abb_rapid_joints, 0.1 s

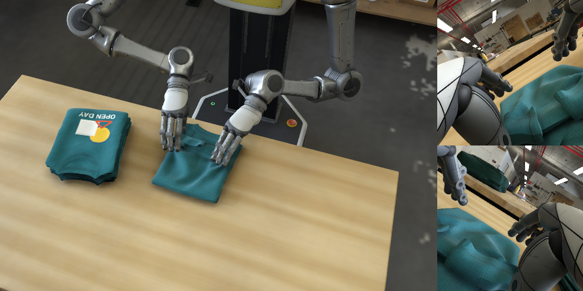R joints 46 45 -84 121 -21 -74 102, 584 -64 849, 48 17 -86, 86 9 50, 101, tips 9 -10 132, 25 106 136, 7 107 135, -12 107 132. L joints 12 21 -42 121 -19 -59 50, 587 71 850, 48 -20 -85, -85 13 -51, 100, tips 9 10 132, 25 -106 137, 6 -106 135, -12 -107 131. Torso joints 688. Base. Camera 1320 298 1908, -57 -19 -80, -31 95 0
T_ROB_R: MoveAbsJ [45.6,45.2,-84.2,121.4,-20.9,-74.2,102.1], vmax, fine, tool0;
T_ROB_R: g_MoveTo 100.7;
T_ROB_R: Set_thumb [8.8,-10.3,132.0];
T_ROB_R: Set_index [24.8,106.3,135.6];
T_ROB_R: Set_middle [6.8,106.9,135.2];
T_ROB_R: Set_ring [-11.6,107.5,131.6];
T_ROB_L: MoveAbsJ [12.0,20.6,-41.9,120.6,-18.9,-59.4,50.1], vmax, fine, tool0;
T_ROB_L: g_MoveTo 100.1;
T_ROB_L: Set_thumb [8.8,10.2,132.1];
T_ROB_L: Set_index [24.8,-105.6,136.8];
T_ROB_L: Set_middle [6.1,-106.4,135.2];
T_ROB_L: Set_ring [-11.6,-106.9,131.2];
Set_torso [687.8];
Set_base [0.0,0.0,0.0];

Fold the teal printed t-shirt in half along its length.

T_ROB_R: MoveAbsJ [47.7,45.9,-83.6,123.0,-14.2,-74.3,100.2], vmax, fine, tool0;
T_ROB_R: g_MoveTo 103.4;
T_ROB_R: Set_thumb [8.8,-13.3,132.0];
T_ROB_R: Set_index [24.7,106.5,135.5];
T_ROB_R: Set_middle [6.7,106.8,135.2];
T_ROB_R: Set_ring [-11.5,107.6,131.6];
T_ROB_L: MoveAbsJ [14.9,21.5,-42.0,122.2,-12.8,-65.6,48.9], vmax, fine, tool0;
T_ROB_L: g_MoveTo 101.7;
T_ROB_L: Set_thumb [8.8,11.3,132.1];
T_ROB_L: Set_index [25.5,-110.4,134.6];
T_ROB_L: Set_middle [6.0,-106.2,135.6];
T_ROB_L: Set_ring [-11.6,-106.9,131.1];
Set_base [-0.1,0.0,0.0];
